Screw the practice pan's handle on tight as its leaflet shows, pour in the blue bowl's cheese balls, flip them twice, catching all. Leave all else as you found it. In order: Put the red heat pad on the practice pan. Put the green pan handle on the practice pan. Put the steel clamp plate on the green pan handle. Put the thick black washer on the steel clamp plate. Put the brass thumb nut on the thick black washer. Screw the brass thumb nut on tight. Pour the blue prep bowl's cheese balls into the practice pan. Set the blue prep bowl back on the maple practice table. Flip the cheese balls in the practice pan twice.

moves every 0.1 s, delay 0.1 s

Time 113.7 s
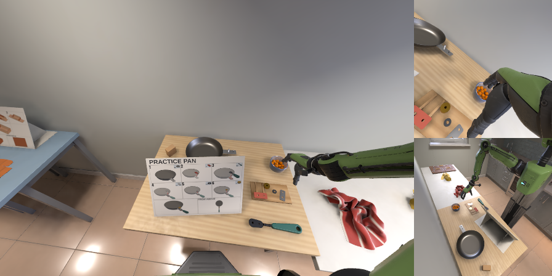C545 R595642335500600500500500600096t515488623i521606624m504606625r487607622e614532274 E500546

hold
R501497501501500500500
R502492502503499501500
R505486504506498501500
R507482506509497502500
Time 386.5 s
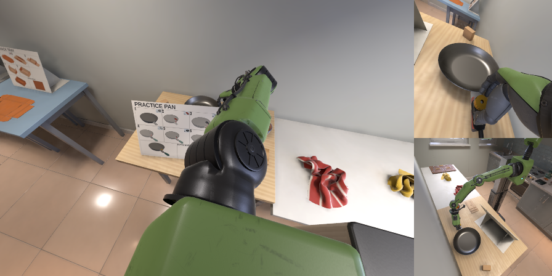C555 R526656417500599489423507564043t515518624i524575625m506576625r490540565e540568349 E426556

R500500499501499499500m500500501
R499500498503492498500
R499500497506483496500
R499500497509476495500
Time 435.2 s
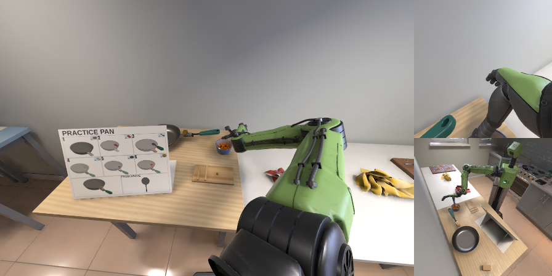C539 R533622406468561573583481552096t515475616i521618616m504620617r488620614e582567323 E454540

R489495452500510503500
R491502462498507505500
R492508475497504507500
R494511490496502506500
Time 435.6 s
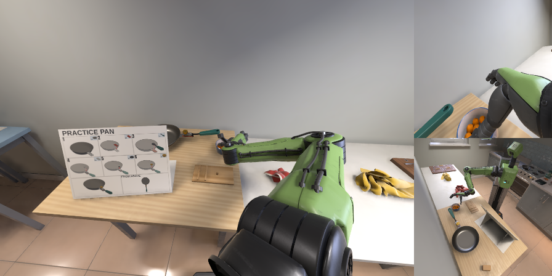C539 R530622391473560575589486543096t515475616i521618616m504620617r488620614e584574320 E454540

R496511501496500503500
R497508504
R498503502499499501500
hold
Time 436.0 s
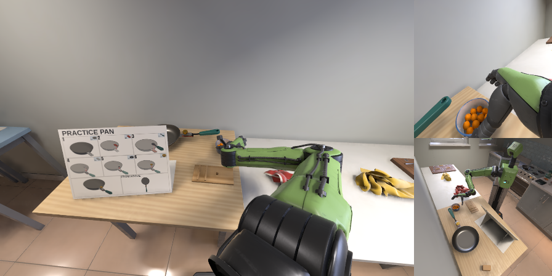C539 R528626391471562573590491543096t515475616i521618616m504620617r488620614e584581317 E454540

R500500500
hold
R499502502499499500500
R498505504498498501500
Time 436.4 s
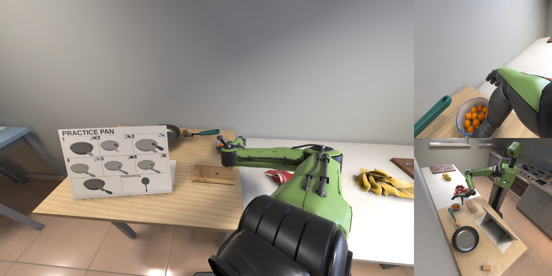C539 R528626391470562573590492543096t515475616i521618616m504620617r488620614e584581317 E454540

R496510507497498501500
R495514509496497502500
R493516511496497502500
R494516511496498502500
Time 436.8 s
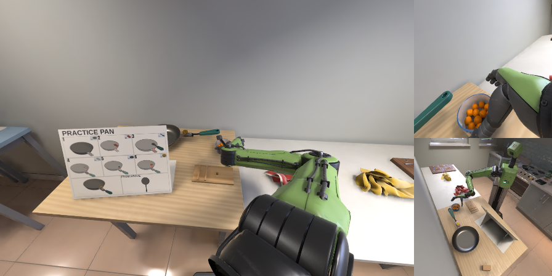C539 R526631394467564569588495547096t515475616i521618616m504620617r488620614e582589314 E454540

R494514510497499502500
R496511508497499501500
R497508506
R498506504499499501500
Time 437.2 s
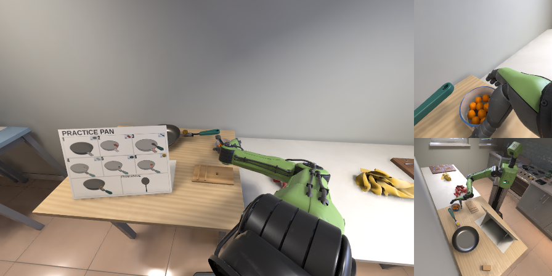C539 R524636398465567565588499548096t515475616i521618616m504620617r488620614e578597312 E454540

R499504502
hold
hold
Rt500501500i500501500m500498501r500498501
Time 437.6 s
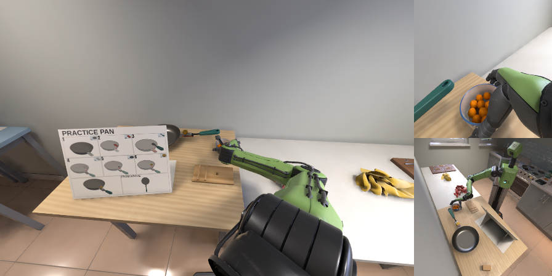C539 R524638398463567565587500549096t515475616i521619616m504620617r488619614e578598312 E454540

Rt500505503i500497503m500495504r500495504
Rm500495504
Ri500495503m500495503r500495503
Rt500502501i500494504m500494503r500493504
Ri500494503m500494503r500493503
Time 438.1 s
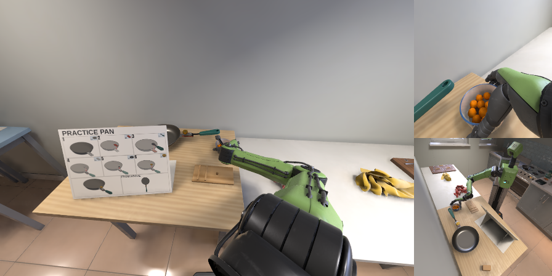C539 R524638398463567565587500549096t515479618i521615619m504614621r488614618e578598312 E454540

Rt500502501i500495503m500495503r500494503
Rt500502501i500494503m500495502r499494501
Rt500503502m500495502
Rt500504503i500495503m500495501r500494500
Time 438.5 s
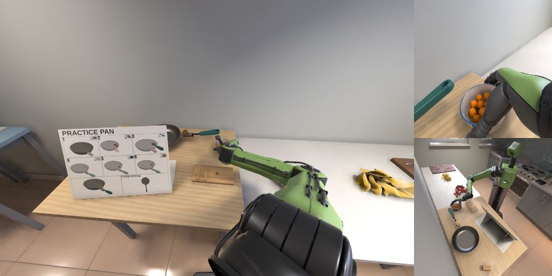C539 R524638398463567565587500549096t515482620i521608623m504607625r488605621e578598312 E454540

Rt500505503i500496502m500496501r500494500
Rt500506503i500496502m500496500r500494500
Rt500503501i500501500m500496500r500494500
Rm500496500r500494500
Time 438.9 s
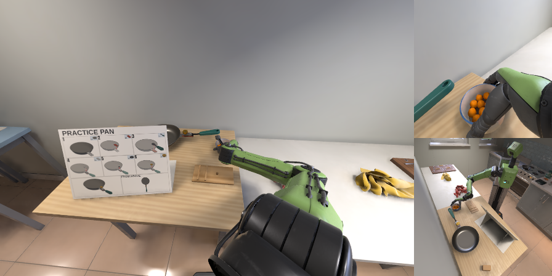C539 R524638398463567565587500549096t515484621i521606624m504601626r487597621e578598312 E454540

Rm500496500r500494500
R499500500i500499500m500496500r500494500
Rm500496500r500499501
Rm500496500
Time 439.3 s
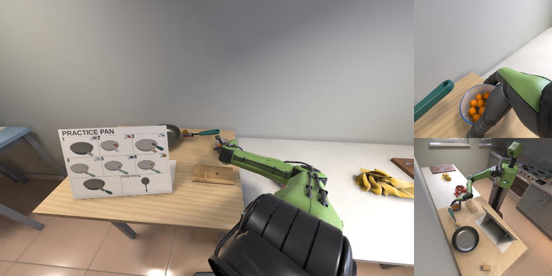C539 R524638399463567565587500549096t515483621i521605624m504597626r487593621e578598312 E454540

Rt500506502i500498501m500501500r500502500
Rt501514504i500494502m500498500r500501500
Rt501523506i499489503m500496500
Rt501525505i499487503m500492499r500499500
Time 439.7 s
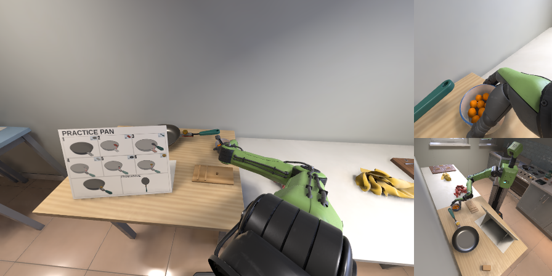C539 R524638399463567565587500549096t515486622i521604625m504597626r487595622e578598312 E454540

Ri499486504m500491500r500497500
R500499500
R500496500t500520504m500490500
R500493500501501499500m500492500r501500500
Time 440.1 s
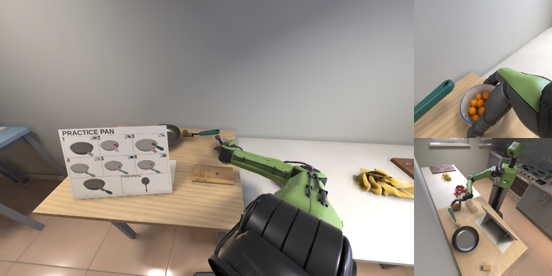C539 R524637398464567565587500549096t515488623i521604625m504596626r487594621e578597312 E454540

R500490499
R499487499502501499500
R499485499502501499500
R500482499503501499500
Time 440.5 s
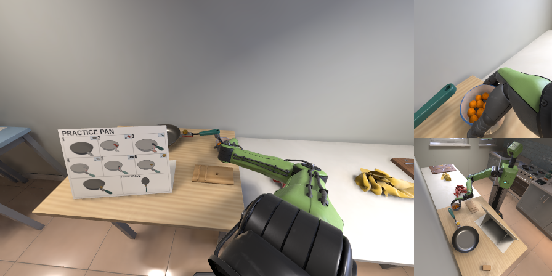C539 R524633398465566567588498548096t515487622i521603625m504596626r488595621e579595314 E454540

R499480499503501499500
R499485499502501499500
hold
R500498500
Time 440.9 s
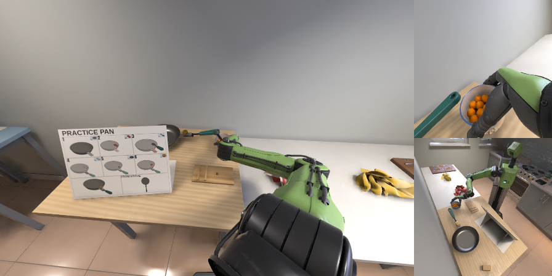C539 R524627398468564570589495546096t515487622i521603625m504596626r488595621e579592315 E454540

hold
hold
R495498498500498499500i499488503m501493500r499499500
R489495496499496498500
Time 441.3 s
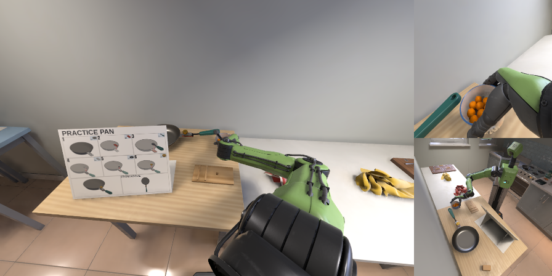C539 R523626398467564569588494547096t515487622i521603625m504596626r488595621e579592315 E454540

R481492494498494498500
R474489494498492497500
R465485496498488496500
R457481499499485495500
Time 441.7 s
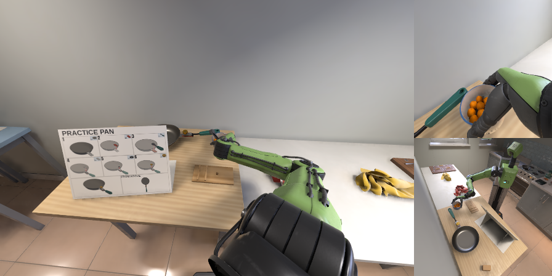C539 R513622396463568563582492557096t515487622i521603625m504596626r487594621e574598315 E454540

R453480505500483495500
R453480511501482494500
R454482518503482494500
R454484522504482493500
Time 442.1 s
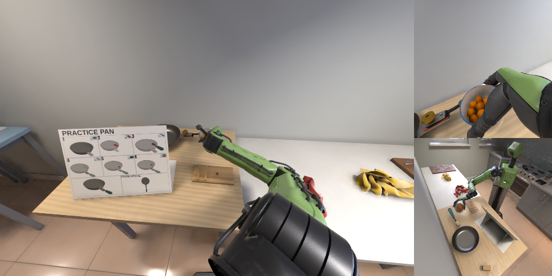C539 R495615399455571554567486573096t515487622i521603625m504596626r487594621e559609318 E454540

R455486525505482492500
R455488527506482491500
R457489527507482490500
R457491526508482488500
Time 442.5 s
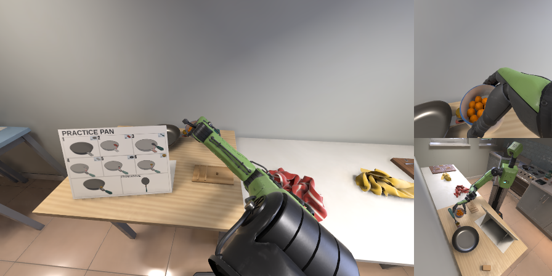C539 R476610409450573547543474586096t515487622i521603625m504596626r487594621e539614321 E454540

R462493523510483487500
R466494519511484486500
R471496514512485485500t501521505i499489503r500500501
R474497510513486484500
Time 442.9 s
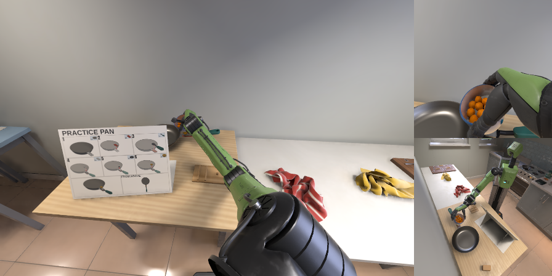C539 R460608418454576546515456589096t515487622i521603625m504596626r487594621e523613324 E454540

R477500507514487484500
R478501505514488484500r501498500
R480502504513489485500t500521505
R483503503512491487500
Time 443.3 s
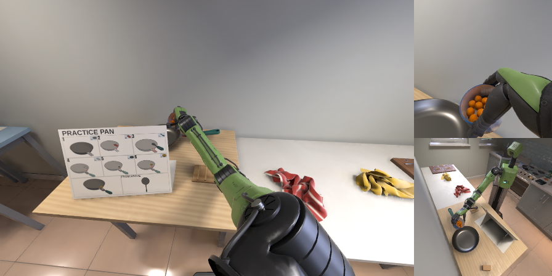C539 R451608421462576552487440579096t515486622i521603625m504597626r487595622e516612324 E454540

R486504501511492489500
R488504500510493489500
R489504500510494489500
R489504500509494490500
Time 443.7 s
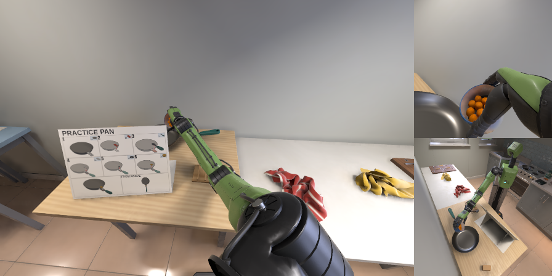C539 R445609422469574560468432566096t515485622i521603625m504597626r488594622e512613323 E454540

R490505500509495490500
R490505500510495489500
R491506499510495489500
R492506499510495489500
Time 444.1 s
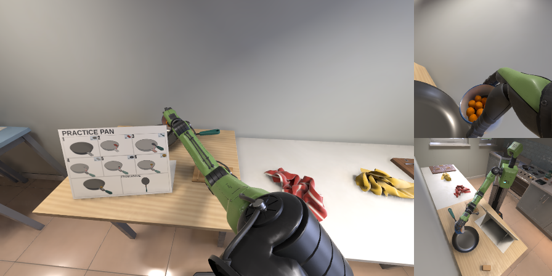C539 R441612423475569568453430554096t515485622i521603625m504597626r488594622e509613322 E454540

R493506499509496489500t499522505i499489503r500498500
R493507498509496489500
R493507498510496489500
R494508498510496488500
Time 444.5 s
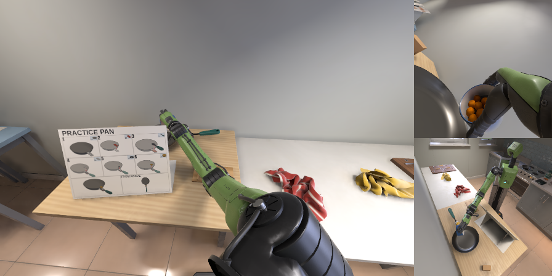C539 R438615423482561577437433539096t515486622i521604625m504597626r487594622e507614320 E454540

R496508498509497488500
R497509498509497488500
R497508498509497488500t498520504i500489503m501492500r499499500
R497508498509497488500
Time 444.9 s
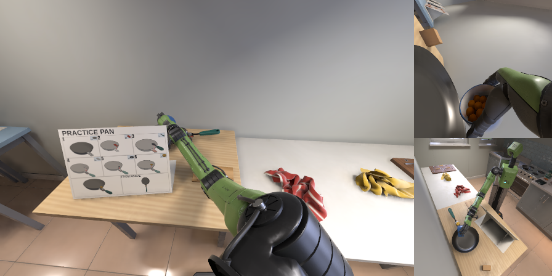C539 R437618423488554583426439529096t515486622i521604625m504597626r487594622e506615319 E454540

R498509498509498489500
R499509498509498489500
R500507498507498490500
R499505498505499493500
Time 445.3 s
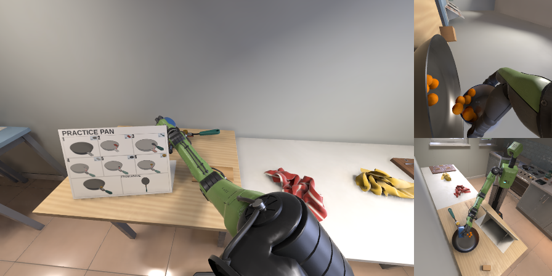C539 R436621422494544590415450519096t515488623i522604625m505597626r487594622e505616318 E454540

R499503499503499496500
R500501499
hold
R500499500500500500500
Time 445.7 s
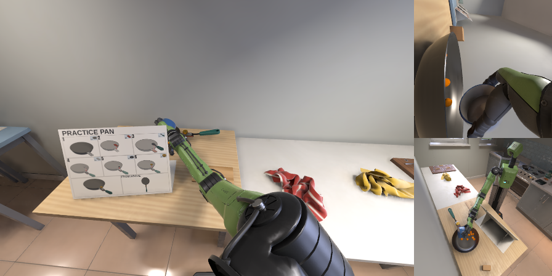C539 R436622422495541591413453517096t515488623i522604625m505597626r487594622e505616317 E454540

R500499500
hold
hold
hold
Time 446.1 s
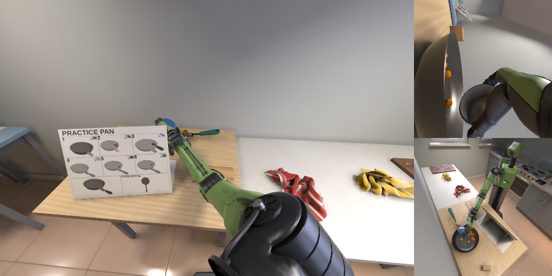C539 R436622422495541591413453517096t515488623i522604625m505597626r487594622e505616317 E454540

R501496498498500503500
R502492495496500507500
R505488493494501511500t499517504i499488503m499491500r501499500
R508485491491501514500
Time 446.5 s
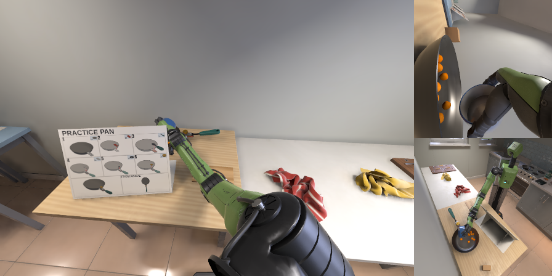C539 R437620420492546589418446520096t515488623i522603625m505597626r487594622e507617317 E454540

R514481489488502519500
R520478487486502523500
R527479486485503523500
R532482487485504521500
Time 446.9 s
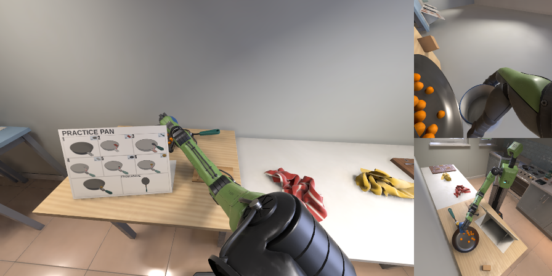C539 R444612415479557579438430535096t514486622i521603625m504597626r487594622e518620316 E454540

R536486489485505519500
R539490490484506518500t500519504i499490503m500492500r501500500
R541494490483508517500
R541497489483510516500
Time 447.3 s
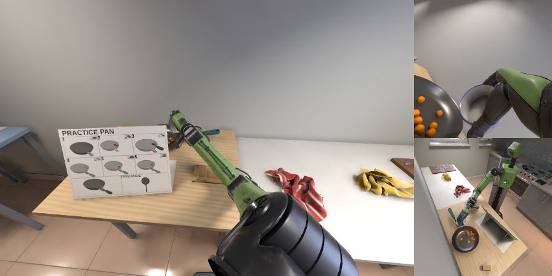C539 R460608410469567567461427556096t515487622i521603625m504596626r488594622e536618317 E454540

R541500489483512514500
R540502489483514514500
R540505489483516514500
R541507488484517513500
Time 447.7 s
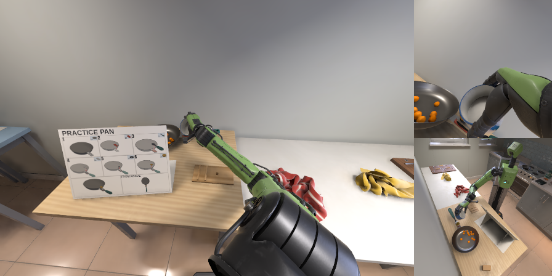C539 R476609405465576556488438577096t515487622i521603625m504596626r488594622e554611318 E454540

R541508488486519513500
R540510488487521513500
R540511488488522513500
R540513489490523514500
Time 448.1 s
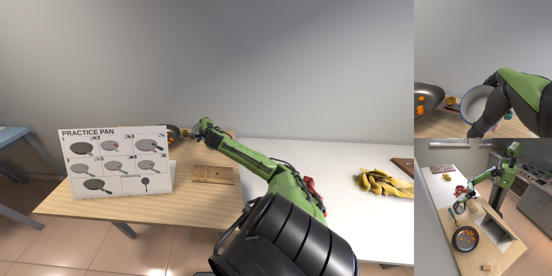C539 R493613400465579551523454586096t515487622i521603625m504596626r488594622e568601318 E454540

R540514491493523514500
R540516492494523514500
R539518495496523515500
R537520498497523516500
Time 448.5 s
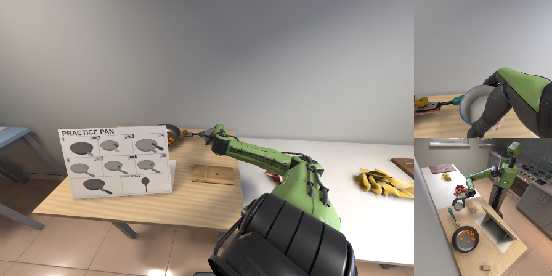C539 R511620397466575557561472574096t514487622i521603625m504596626r488594622e578591317 E454540

R535523501499522518500
R532526503500519520500
R525524503500514519500
R516521502500509515500
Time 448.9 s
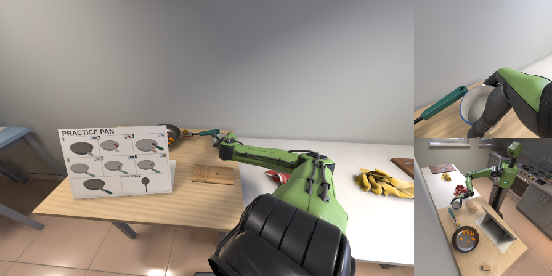C539 R522629398462566565581490558096t514487622i521603625m504596626r488594622e582587316 E454540

R507518501499505510500
R502516501498502505500
R500512500498500501500
R500509500498499500500
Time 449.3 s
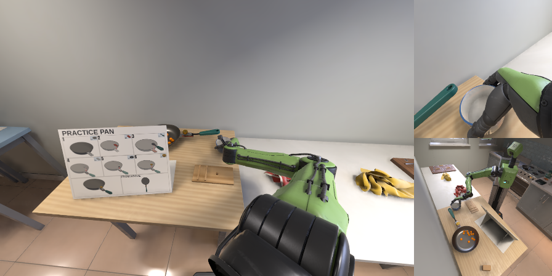C539 R524636398459565564584499555096t514487622i521603625m504596626r488594622e582590314 E454540

R500507499
R500504499499500500500
R499502499
hold
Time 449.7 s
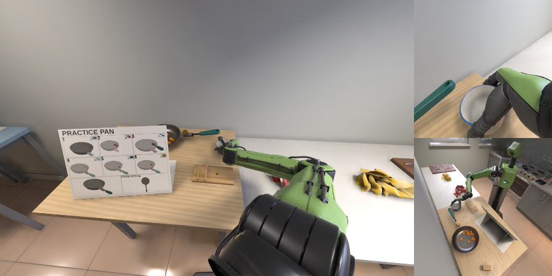C539 R524637398459565564584500555096t514487622i522603625m504596626r488594622e582592313 E454540

R500501500
Rt501518504m501493500r499499500
Rt501513503i499493502m501495500
Rt500504501i500498501m500498500r500499500
Rt500499500i500501500m500501500r501501500
Rt500498499i500503499m500502500r501503500
Rt500498498i500504498m500504500r500504500
Rt499496497i500504498m500504500r500505500
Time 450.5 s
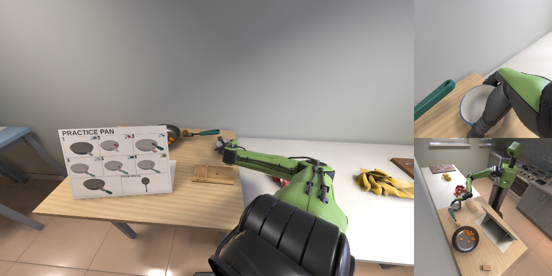C539 R524637398459565564584500555096t515484621i522605625m504598626r488596622e582592313 E454540

Rt500491495i499513492m500519493r500518495
Rt498491495i499516489m500518492
Rt500496497i499512491r500515494
Rt501499499i500504497r499508496
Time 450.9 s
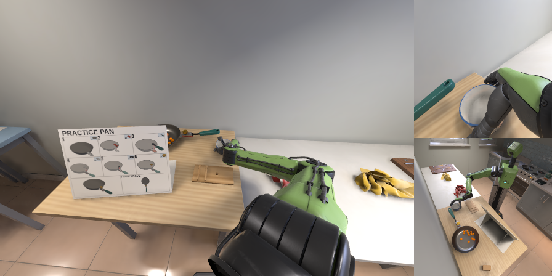C539 R524638398459565564584500555096t514475616i521617617m504615620r488613618e582592313 E454540

Ri500499501
Ri500498502m500501500
hold
hold
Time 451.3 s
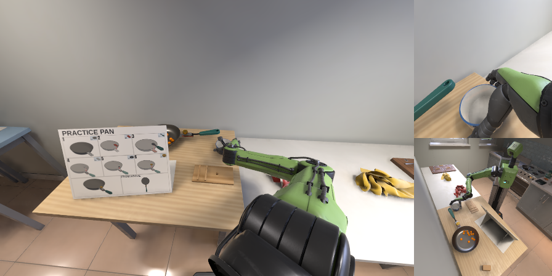C539 R524638398459565564584500555096t515476616i521618617m504619618r487619615e582592313 E454540

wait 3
R501497498
R503493495501500500500
R504489493502500500500
R505487491503501499500
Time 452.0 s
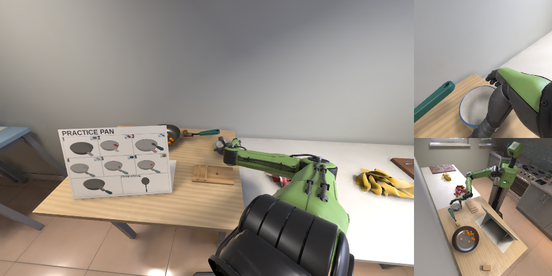C539 R525635397459564565584499555096t515476616i521618617m504619618r487619615e583586314 E454540

R507484488504503498500
R507479486505504496500
R505472488506506495500
R503467491507508494500
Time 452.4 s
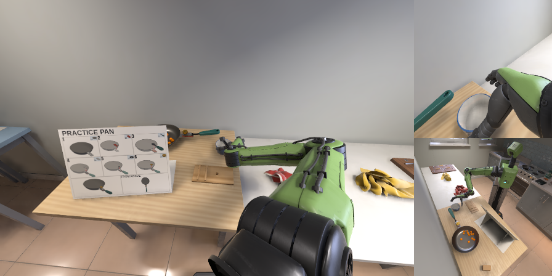C539 R528626392466561572586491549096t515476616i521618617m504619618r487619615e584572320 E454540

R501468495506508496500
R500474498505505497500
R500485500503502499500
hold
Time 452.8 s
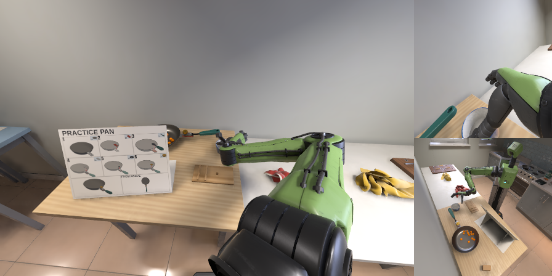C539 R529616391474557578589483541096t515476616i521618617m504619618r487619614e583570322 E454540

R500498500
R500499500500500500500
hold
hold
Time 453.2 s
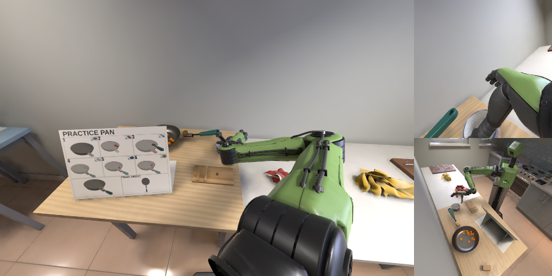C539 R529616391474557578589483541096t515476616i521618617m504619618r487619614e583570322 E454540

Rt517511505i501504498m500502500r500501500
Rt548539503i502513492m500512498r500505498
Rt562570488i504519486m500522493r498511495
Rt546591467i504516488m500528487r496519489
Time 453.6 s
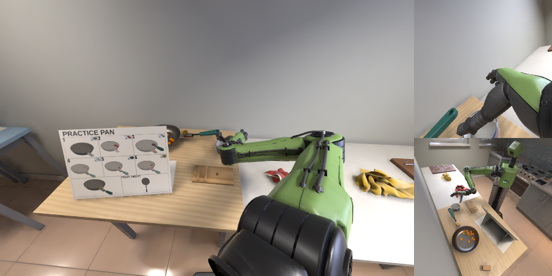C539 R529616391474557578589483541096t561509619i523630610m504631616r487624613e583570322 E454540

Rt501592455i503513488m500522486r496519487
Rt477565465i502508492r497514489
Rt479531484m500502498r499505495
Ri500493505m500496504r499500500
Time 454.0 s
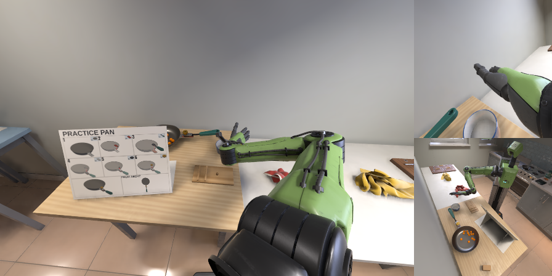C539 R529616391474557578589483541031t562601574i527643597m504652603r483643599e583570321 E454540

Rt500499502i498470515m501478514r501489508
Rt499498504i497450512m501454515r502466515
Rt501496504i497451502m501444504r504448509
Ri499467493m500455494r503451498
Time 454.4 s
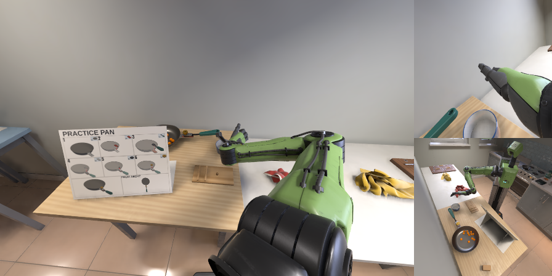C539 R529616391474557578589483542000t561599579i523589609m505598617r486599614e583570321 E454540

Rr502471493
Rt503498501
Rr500495498
Rt505494503
